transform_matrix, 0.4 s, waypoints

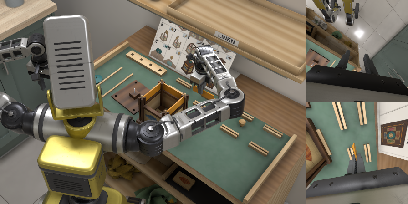R 503 -350 81, 3 -3 -100, 87 -49 4, 3. L 277 222 210, 0 0 -100, 10 100 0, 42. Base. Camera -671 -367 1235, 67 13 -73, 19 -98 0
right matrix: 0.487 0.873 0.032 0.503 0.873 -0.486 -0.026 -0.350 -0.007 0.040 -0.999 0.081; gripper: 0.003
left matrix: -0.995 0.096 -0.005 0.277 0.096 0.995 0.002 0.222 0.005 0.001 -1.000 0.210; gripper: 0.042
base: 0.000 0.000 0.000

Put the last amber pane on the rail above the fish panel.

right matrix: 0.445 0.894 0.044 0.433 0.895 -0.443 -0.047 -0.272 -0.023 0.060 -0.998 0.187; gripper: 0.000
left matrix: -0.995 0.096 -0.004 0.277 0.096 0.995 0.001 0.222 0.004 0.001 -1.000 0.211
